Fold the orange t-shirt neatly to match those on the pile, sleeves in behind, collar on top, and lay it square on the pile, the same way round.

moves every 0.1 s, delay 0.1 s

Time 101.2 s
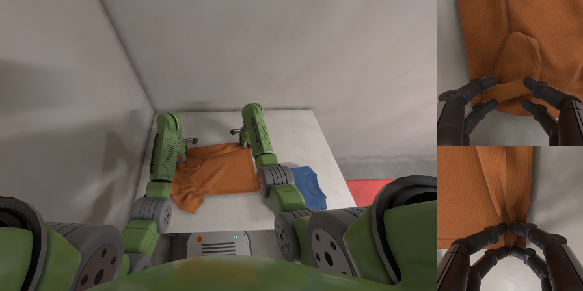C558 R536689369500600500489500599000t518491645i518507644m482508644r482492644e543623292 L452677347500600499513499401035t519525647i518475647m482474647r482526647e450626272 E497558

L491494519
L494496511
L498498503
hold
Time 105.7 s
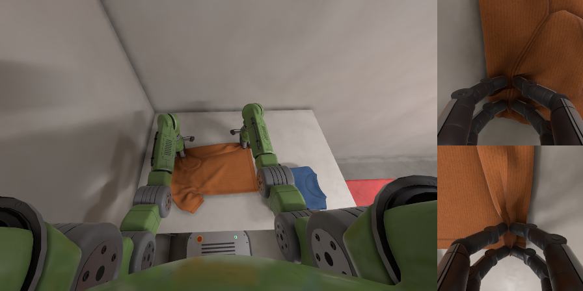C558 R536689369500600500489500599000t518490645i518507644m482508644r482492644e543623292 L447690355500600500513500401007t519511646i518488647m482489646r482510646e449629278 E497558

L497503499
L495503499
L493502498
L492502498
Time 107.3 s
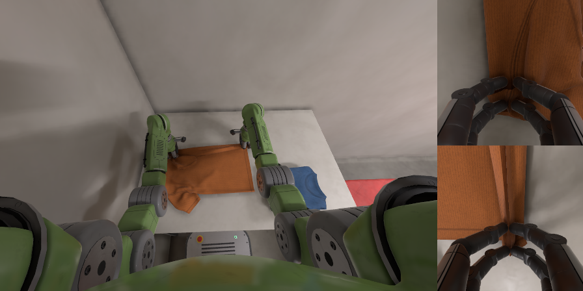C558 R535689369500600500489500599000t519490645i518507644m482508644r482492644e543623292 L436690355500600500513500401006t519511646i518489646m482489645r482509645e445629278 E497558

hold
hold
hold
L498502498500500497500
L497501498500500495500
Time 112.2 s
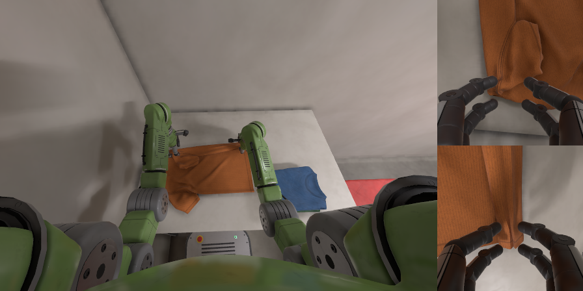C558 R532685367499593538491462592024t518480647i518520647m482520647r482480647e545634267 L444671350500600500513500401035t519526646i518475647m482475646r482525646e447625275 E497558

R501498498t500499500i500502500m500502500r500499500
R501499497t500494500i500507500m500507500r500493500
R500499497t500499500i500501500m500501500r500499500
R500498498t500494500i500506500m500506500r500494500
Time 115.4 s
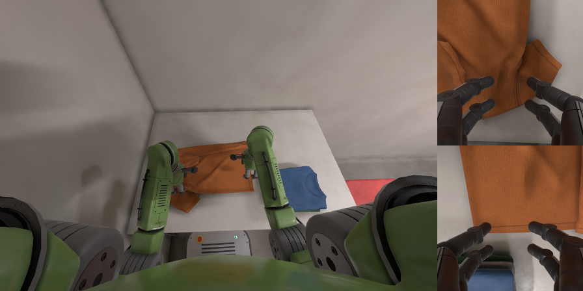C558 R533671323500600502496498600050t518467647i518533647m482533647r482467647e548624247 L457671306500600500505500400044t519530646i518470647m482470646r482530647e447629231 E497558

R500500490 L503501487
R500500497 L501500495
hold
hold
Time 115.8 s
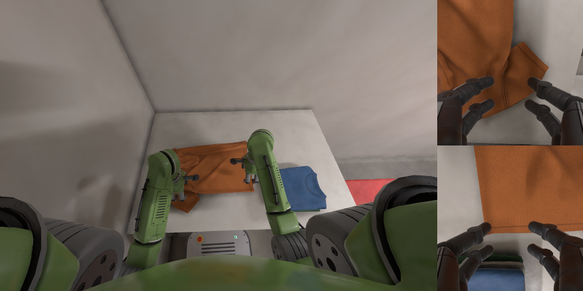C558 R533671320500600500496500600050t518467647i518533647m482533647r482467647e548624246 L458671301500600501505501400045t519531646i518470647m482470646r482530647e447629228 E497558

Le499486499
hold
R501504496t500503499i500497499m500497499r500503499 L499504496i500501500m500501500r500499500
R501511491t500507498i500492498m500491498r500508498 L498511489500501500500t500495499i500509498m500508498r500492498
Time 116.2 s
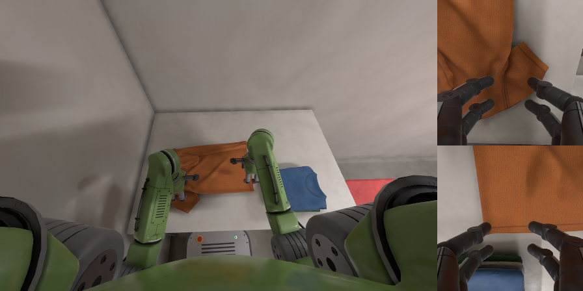C558 R533671320500600500496500600050t518467647i518533647m482533647r482467647e548624246 L458671301500600500505500400045t519531646i518470647m482470646r482530647e447628228 E497558

R502517487t500505500i500495500m500495500r500505500 L497517484t500499500i500503500m500502500r500498500
R502519485t500507499i500491499m500491499r500509499 L496519482500501500500t500496500i500503500m500503500r500497500e497499479
R502518485t500500501i500500501m500500501r500500501 L496518483500502500500t500497500i500505499m500504500r500495499e498498480
R502518485t500503499i500496499m500495499r500504499 L496518483t500489497i500517495m500516496r500483495
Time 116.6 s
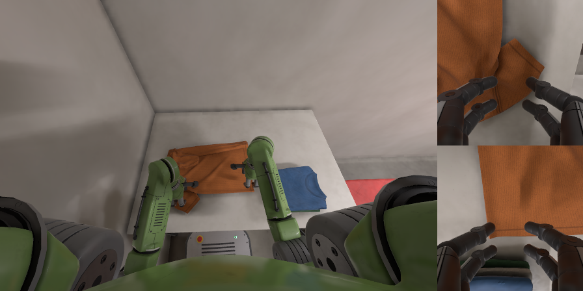C558 R533677315500600500496500600038t518473646i518527646m482527646r482473646e549626241 L457677296500600500503500400038t519528646i518474646m482473646r482526646e446629221 E497558

R502519486t500509498i500488497m500487497r500512497 L497518483t500501500i500501500m500500501r500500501
R502518486t500501500i500500501m500499500r500500501 L496518483500501500500t500501502i500495502r500505502
R502516489t500506499i500491498m500491498r500510498 L497516486t500504502i500490503
R501512494t500497502i500504502m500505502r500496502 L498511493
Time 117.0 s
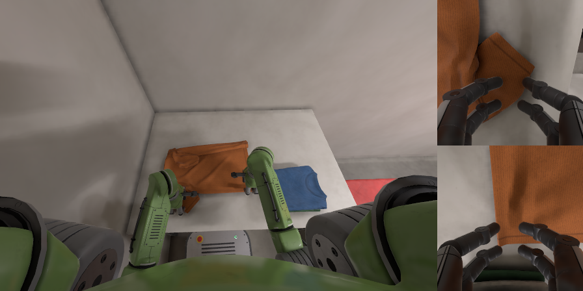C558 R534684310500600500496500600023t518480645i518519645m482518645r482481645e550628235 L456684289500600500501500400029t519525646i518480645m482478646r482521646e445628213 E497558

R501509497 L500508497
R500507499t500497501 L500507499
R500507499 L500507499
R500508499 L500507498
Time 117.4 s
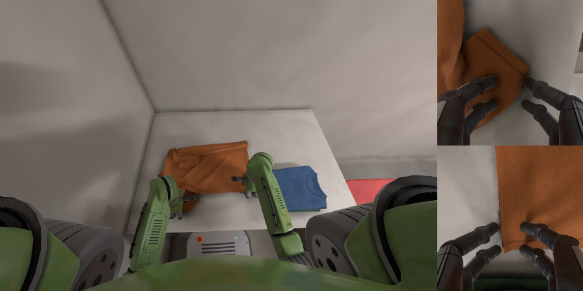C558 R534688308500600500496500600029t518477647i518522646m482522646r482478647e551629233 L455688287500600500501500400035t519525646i518475647m482475647r482525647e445629211 E497558

R500506499 L500505498
hold
L500501500
Rm500502501
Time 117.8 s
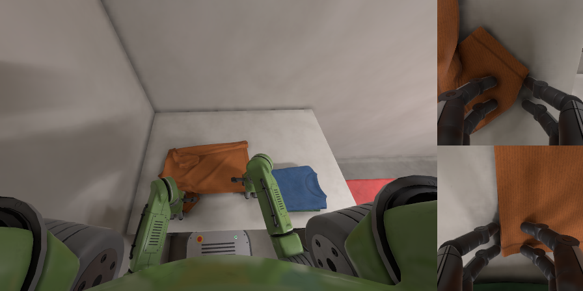C558 R534690308500600500496500600029t518477647i518522646m482522646r482478647e551629233 L455690287500600500501500400035t519525646i518474647m482474647r482525647e445629211 E497558

Ri500501501
R500503500t500501500i500499500m500499500r500502500 L500501501t500499500i500502500m500502500r500498500
R500503501t500506498i500493498m500493498r500509497 L500501502t500492498i500511497m500512497r500489497
R500503502t500502500i500499500m500499500r500502500 L500501503t500484495i500522492m500523492r500477492
R500502503t500504500i500497501m500497501r500503500 L500501504t500477491i500532486m500533485r500468485
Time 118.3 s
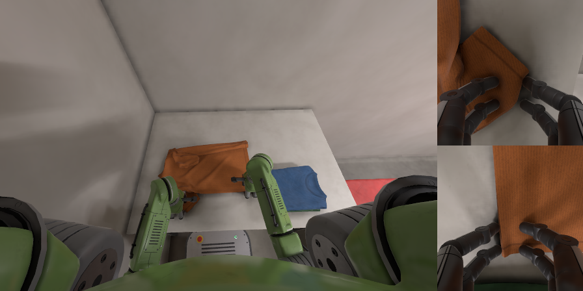C558 R534690309500600500496500600022t518481646i518518645m482518645r482483645e551629233 L455690287500600500501500400018t519518645i518484644m482485644r482515644e445629211 E497558

R500501503r500502501 L500500504t500480492i500527487m500527487r500473487
R500502504t500504501i500498502m500499502 L500500504i500518493m500520491r500480491
R500502503t500504500i500498501m500498501r500504500 L500500504t500486495i500519492m500521490r500479491
Rt500504500i500498501m500498501r500504500 L500500504t500485494i500520491m500522489r500478490
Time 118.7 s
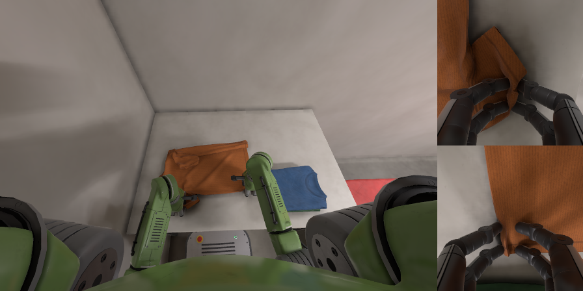C558 R534690310500600500496500600014t518484647i518513646m482514645r482484646e550630235 L455690289500600500501500400001t519511643i518494642m482492643r482508642e445630213 E497558

Rt500505498i500495499m500495499r500507498 L500500503m500523488r500478489
Rt500514494i500482492m500483492r500519491 Lt500486494i500517491m500521490r500480490
Rt500520490i500473485m500473486r500528485 Lt500488495i500514493m500518492r500484492
Rt500515493i500480489m500480489r500521489 Lt500491496i500511495m500514494r500487494
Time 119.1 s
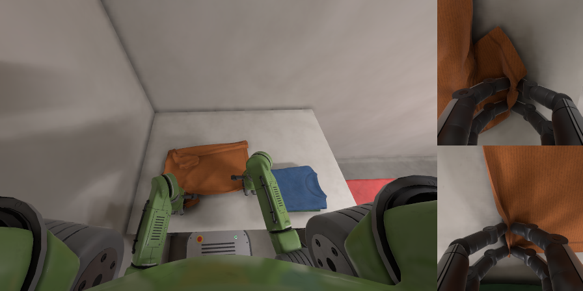C558 R534691310500600500496500600000t518491644i518507644m482508643r482492644e550630235 L455690290500600500501500400001t519510644i518494642m482492644r482508643e445630214 E497558

Rt500517491i500476486m500476487r500525486 Lt500488495i500515493m500518492r500483492
Rt500518491i500475485m500475486r500526485
Ri500474485 Lt500483491i500522488m500524486r500476487
Rm500474485 Lt500481491i500524487m500526485r500474486
Rt500518490r500527485 Lt500481490m500527484r500473485
L500501500i500524486
Lt500480490i500525486
hold
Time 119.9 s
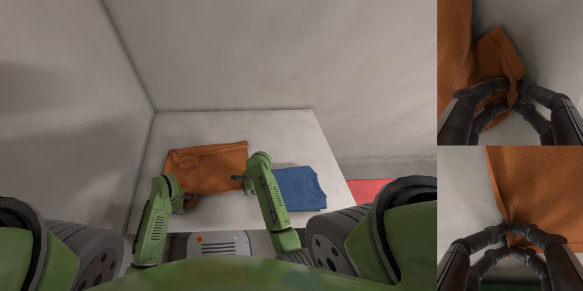C558 R534691310500600500496500600000t518491644i518507644m482508643r482492644e550630235 L455690290500600500501500400000t519510645i518494643m482492644r482508644e445630214 E497558

hold
Lm500528484r500473484
hold
Lt500480489
hold
hold
hold
hold
hold
hold
Lr500472484
hold
hold
Li500526485
hold
Lm500528483
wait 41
R500498500 L500496502
R500494501 L500491504
R500492502 L500489505
R500491504 L500488506
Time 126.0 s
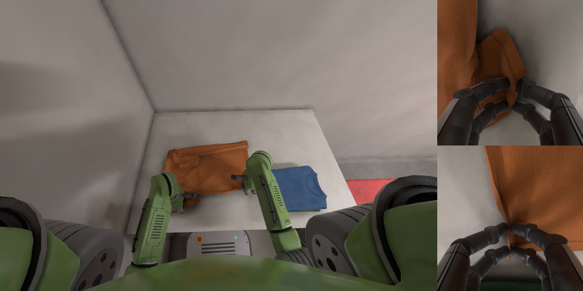C558 R534689311500600500496500600000t518491644i518507644m482508644r482492644e550629235 L455688291500600500501500400000t519510645i518494643m482492644r482508644e446630215 E497558

R500490507 L499485511499499500500
R499488511499499500500 L498482517499498500500
R499487513498499499500e498497510 L497480520498498500500e505507527
R499488514498499500500e496498519 L497480521498498500500e505504528
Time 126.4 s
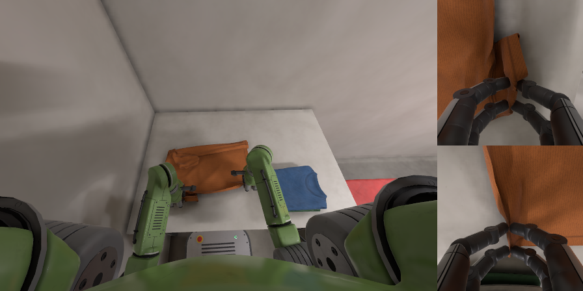C558 R534684314500600499495501600000t518491644i518507644m482508644r482492644e549628240 L454680297500600499503499400000t519510645i518494643m482492645r482508644e447631223 E497558

R499488514498499500500 L498481521498498500500
R499487514498499500500 L498480520498498500500
R499487513498499500500 L497480519498497500500
R499486513498499500500 L497480520498497500500
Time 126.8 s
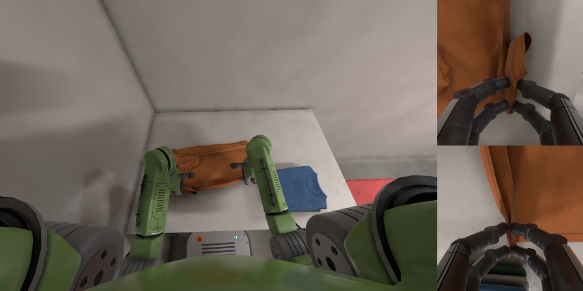C558 R533679320500600496493504600000t518491644i518507644m482508644r482492644e548627248 L453672305500600496506496400000t519510645i518494643m482492644r482508644e449629234 E497558

R499488514496498500500 L497482523497498500500
R498489516495498500500 L497484525495498500500
R498489517494497500500 L497485527494497500500
R498490517494497500500 L497486527494497500500
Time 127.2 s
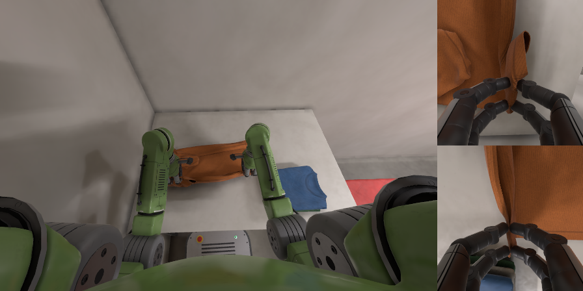C558 R533674327500599489490511599000t518491644i518507644m482508644r482492644e546623258 L452666316501599489510489401000t519510645i518494643m482492644r482508644e449622248 E497558

R498496516494498500500 L497495525494498501500
R498503515494498500500 L497505524494498501500
R498507515493498500500 L497510523494498500500
R498507515494498500500 L497510523494498500500
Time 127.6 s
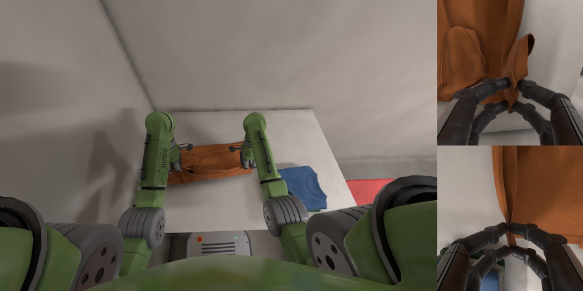C558 R532675333501598479487521597000t519491644i518507644m482508643r482492644e544619270 L451666326501598479513479403000t519510645i518494643m482492644r482508644e449617263 E497558

R499508513495498500500 L497512520495498500500
R499509510496498501500 L498514517497498500500
R499509508497499501500r500527484 L498515515497498500500
R499508508497499500500 L498515515497499501500
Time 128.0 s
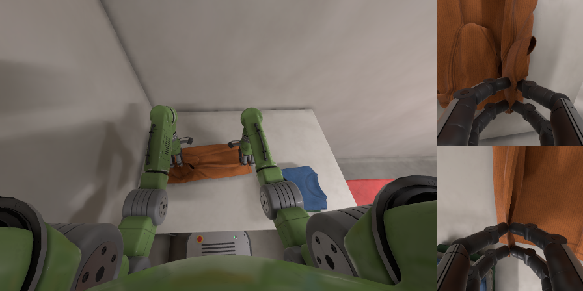C558 R532678337501596473484527595000t519491644i518507644m482508643r482492644e543618277 L450671333501596472516473405000t519510645i518494643m482492644r482508645e449618272 E497558

R499509509497498500500 L499515516497499501500
R499509509497498500500 L499515516497499500500
R499509509497499501500 L498515516497498500500
R499509509497499501500 L498515516498498500500
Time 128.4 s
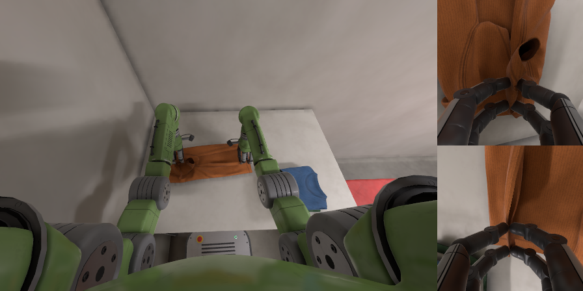C558 R531683342501594467482533593000t519491644i518507644m482507643r482492644e542618286 L449679341501594466518466408000t519510645i518494643m482492644r482508645e449620285 E497558

R499509509497499500500 L498515516498499500500
R499508508497499500500 L498514514498499500500
R499504504498499500500 L499508508
R500501501 L500502502
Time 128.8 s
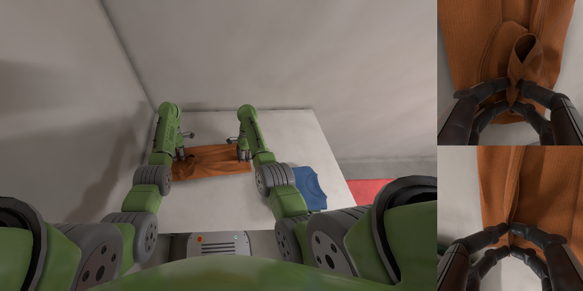C558 R531686345502593462481537591000t519491644i518507644m482507643r482492644e541617292 L448685346502593462519463409000t519510645i518494643m482492644r482508645e448621292 E497558

Le500476505
Le500476505
Le500475506
Le501475506
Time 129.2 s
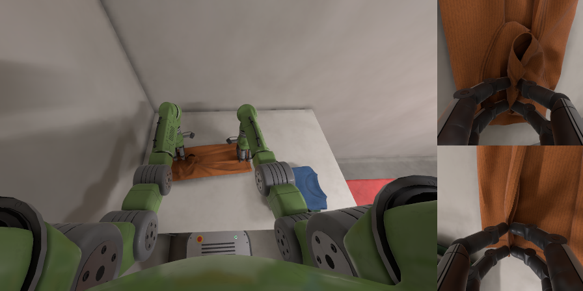C558 R531686345502593463481537591000t519491644i518507644m482507643r482492644e541617293 L448684347502593463519463409000t519510645i518494643m482492644r482508645e448621293 E497558

Le500475507
L500499500
Le500475507
L500499499e500475507
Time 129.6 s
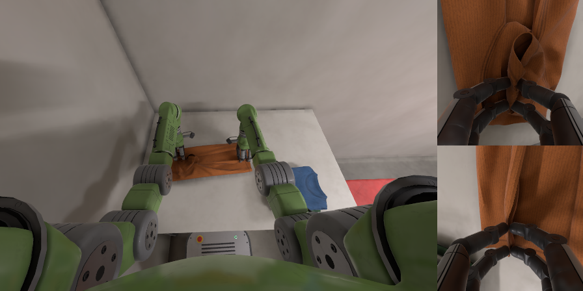C558 R531686345502593463481537591000t519491644i518507644m482507643r482492644e541617292 L448684347502593463519463409000t519510645i518494643m482492644r482508645e448621292 E497558

Le500474507
L500499499499500500500
hold
hold
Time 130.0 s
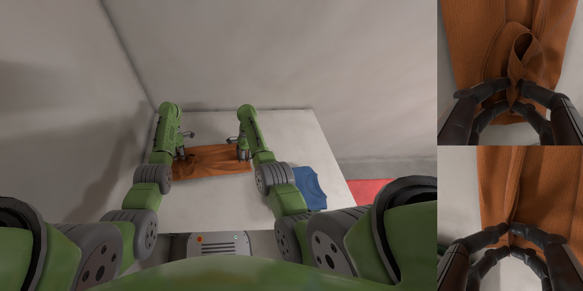C558 R531686345502593463481537591000t519491644i518507644m482507643r482492644e541617292 L448684347502593462519463409000t519510645i518494643m482492644r482508645e448620293 E497558

hold
hold
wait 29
R500500500502500500500t500517491i500476486m500476487r500525486 L500499500502500500500t500482491i500522488m500525486r500475486
R500500501504500500500t500515493i500479489m500479489r500522488 L500499502504500501500t500484492i500519490m500522488r500478488
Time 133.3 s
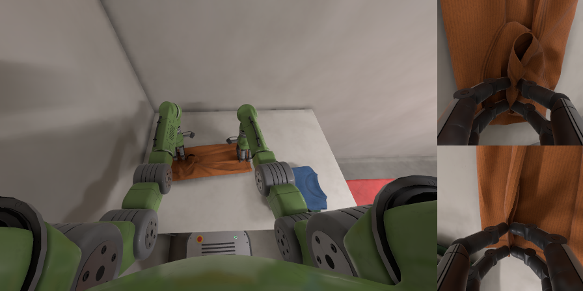C558 R531686345502593463481537591000t519491644i518507644m482507643r482492644e541618292 L448684347502593462519463409000t519510645i518494643m482492644r482508645e448621293 E497558

R500499501505500500500t500510495i500485493m500485493r500516492 L500500502505500501500t500489495i500513495m500515493r500485493
R500499501505500500500t500501500i500498500m500498500r500503499 L500500502505500500500t500498499i500501500m500503499r500497499
R499500502505500501500t500491502i500511502m500510503r500490502 L499499502505500500500t500508501i500488503m500490502r500510502
R499500502505500501500t500493502i500509502m500509503r500492502 L499499503505500500500t500505501i500491503m500492502r500507502
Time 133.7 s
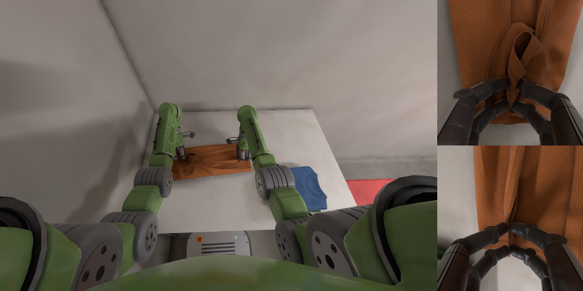C558 R531686346502595468481531593001t519491645i518507644m482508644r482492645e541619290 L448685348501595468520468407001t518511646i518493644m482492645r482508645e448623291 E497558

R500500502505500500500t500487501i500515502m500515502r500486502 L500500503505500500500t500510501i500485503m500486502r500513502
R500500502505500500500t500497500i500505501m500505501r500495501 L500500503505500500500t500503501i500495501m500495501r500505501
R499499504506500500500t500494500i500507500m500507500r500493500 L499499504506500500500t500507500i500493500m500493500r500508500
R499498506507500500500t500498500i500503500m500503500r500497500 L499498507507500500500t500501500i500499500m500499500r500502500
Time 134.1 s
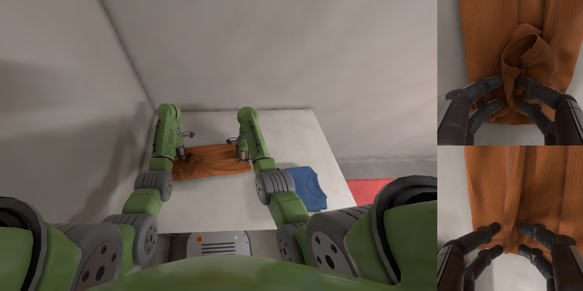C558 R530687348501597476481524595024t519480646i518520646m482520647r482480647e542622286 L448685350501597476520476405023t518519647i518481647m482480647r482519647e448626288 E497558

R499498507507500500500t500495500i500505500m500505500r500495500 L499498509508500500500t500505500i500495500m500495500r500505500
R499498507507499500500t500498500i500503500m500503500r500497500 L499498509508500501500t500502500i500498500m500498500r500502500
R500499507507500500500t500497500i500503500m500503500r500497500 L499499509507500501500t500504500i500496500m500496500r500504500
R499497507507500501500 L499496508507500500500
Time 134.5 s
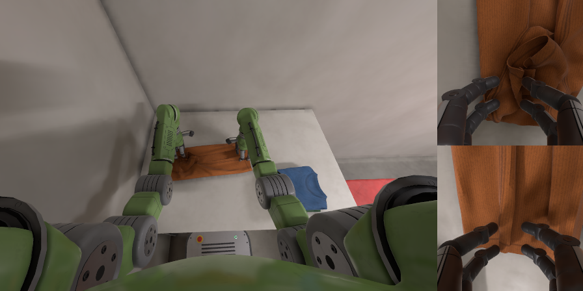C558 R530686351501599486480514597032t519476646i518524646m482524647r482476647e542624284 L447685355500599486520486403031t518524647i518477647m482477647r482523647e448628286 E497558

R499486503506501501500t500499500m500501500 L500487504506501500500
R499475498505502500500 L502477499505503500500
R499469495505503500500 L503471496504503500500
R499468494504504500500 L502471496504503500500
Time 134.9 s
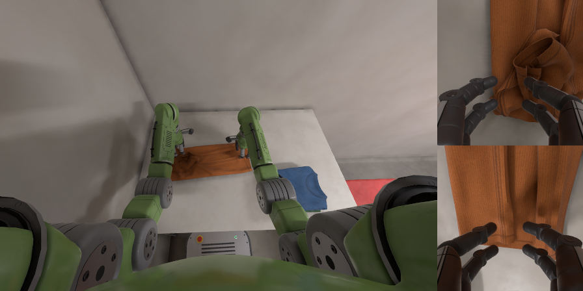C558 R529679353500600494482506598035t519474646i518525646m482526647r482474647e542623279 L448678356500600494517494402035t518526647i518475647m482475647r482526647e449628283 E497558

R499468495504504500500 L502471497504503500500
R499471497503503500500 L503473497503503500500
R499482498 L502483498502502500500
hold
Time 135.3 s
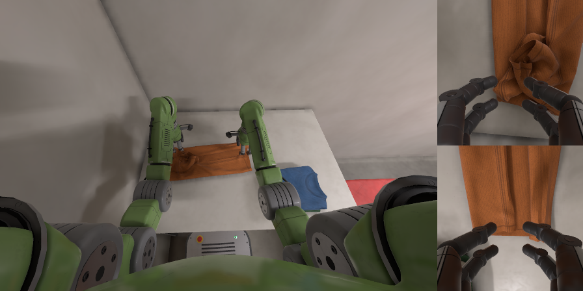C558 R529667352500600500487500599035t519475646i518525646m482526647r482474647e542619277 L449667356500600500513500401035t518526647i518475647m482475647r482526647e449626282 E497558

R500500499500500500500
hold
L500499499
hold
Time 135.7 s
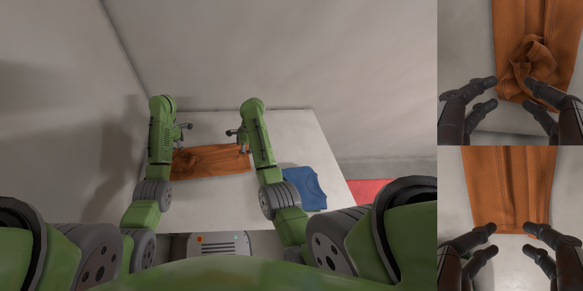C558 R529667351500600500487500599035t519475646i518525646m482526647r482474647e542619277 L449667356500600500513500401035t518526647i518475647m482475647r482526647e449626281 E497558

hold
L501502496500501503500t500499500i500501500m500501500r500499500
L502505494499502507500i500502499m500502499r500498499
L503506492499502510500t500498500i500501500m500501500r500498500
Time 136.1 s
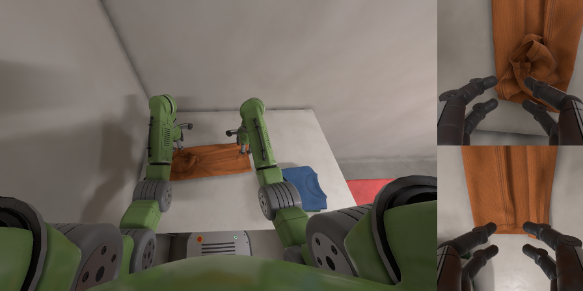C558 R529667351500600500487500599035t519475646i518525646m482526647r482474647e542619277 L449667355497600500512500401035t518525647i518475647m482475647r482525647e450626281 E497558

L504507491499502511500t500499500i500501500m500501500r500499500
L505508490499503512500t500496499i500506499m500506499r500494499
L504509490499503513500t500499500i500501500m500501500r500499500
L504508490499503513500t500499500
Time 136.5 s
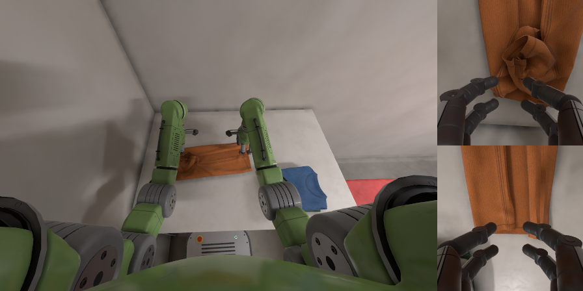C558 R529667351500600500487500599035t519475646i518525646m482526647r482474647e542619277 L450671351481598499508500400029t518523646i518478646m482478646r482522646e454628277 E497558

L504508490499502512500i500501500m500500501r500499500
L503508491499502511500t500499500i500500501r500500501
L502506493500502508500i500501500m500501500r500499500
L502503496500501505500
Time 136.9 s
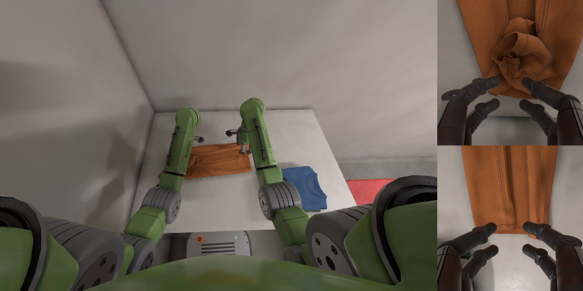C558 R529667351500600500487500599035t519475646i518525646m482526647r482474647e542619277 L451674348465594498505500400028t518522647i518478647m482478647r482522647e457629275 E497558

L501500498
hold
Li500499500r500501500
L500500499i500501500m500501500r500499500
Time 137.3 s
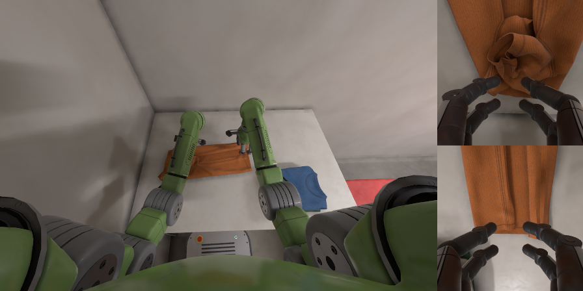C558 R529667352500600500487500599035t519475646i518525646m482526647r482474647e542619277 L451674348462593498504500400027t518522647i518479647m482479647r482521647e457629275 E497558

L500505497t500496499i500506498m500506498r500494498
L499510496t500498500i500502500m500502500r500498500
L499513495t500497499i500504499m500504499r500496499
L499513495t500493498i500510497m500510497r500491497
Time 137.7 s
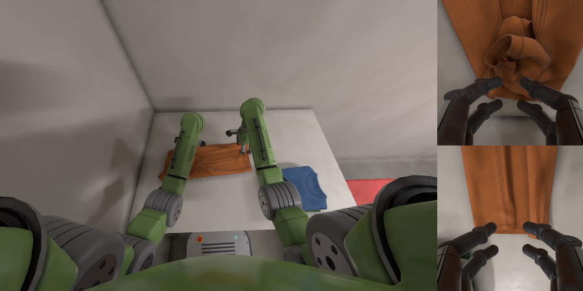C558 R529667352500600500487500599035t519475646i518525646m482526647r482474647e542619277 L451678346462593498505500400022t518519646i518482646m482482646r482518646e457631273 E497558

L500512496t500499500i500502500m500502500r500498500
L500511498t500502501i500497501m500497501r500503501
L500511499
L500510499t500502501
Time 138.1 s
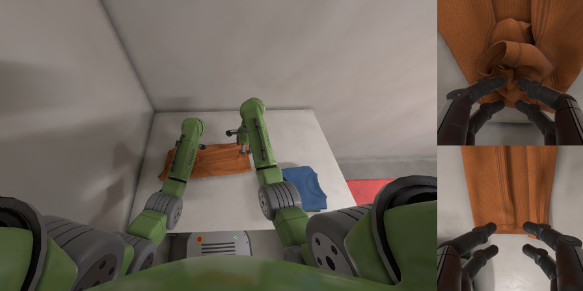C558 R529667352500600500487500599035t519475646i518525646m482526647r482474647e542619277 L451683346462593498505500400020t518519646i518483646m482483646r482517646e457633272 E497558

L500507499
hold
hold
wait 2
Lt500497499i500502499m500502499r500498499
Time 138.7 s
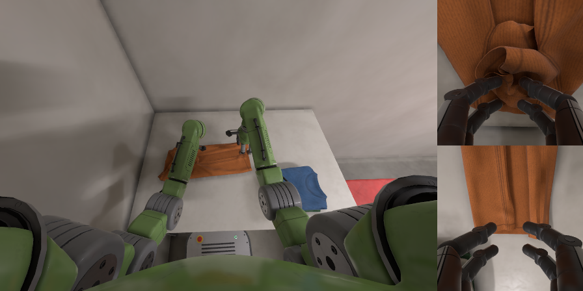C558 R529667352500600500487500599035t519475646i518525646m482526647r482474647e542619277 L451685346462593498505500400022t518519647i518481646m482482646r482519646e456634272 E497558

Lt500491497i500511496m500511496r500489496
Lt500486495i500519493m500519493r500482493
Lt500487495i500519493m500519493r500481493
L500500499t500487494i500519491m500519491r500481491
Lt500490496i500514494m500512495r500487495
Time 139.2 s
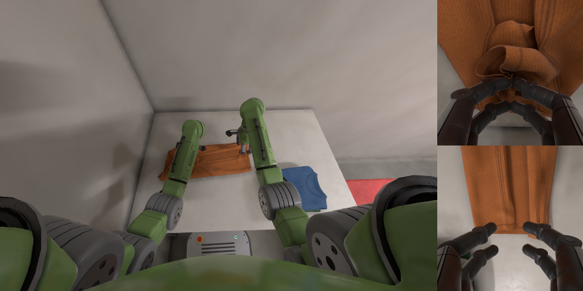C558 R529667352500600500487500599035t519475646i518525646m482526647r482474647e542619277 L451685346462593498505500400000t518509643i518494642m482495642r482506642e456634272 E497558

Lt500488495i500516492m500515493r500485493
Lt500488495
L500500499t500483492i500522488m500521489r500479489
Lt500482491i500524486m500522487r500478487
Li500525486m500523487r500477487
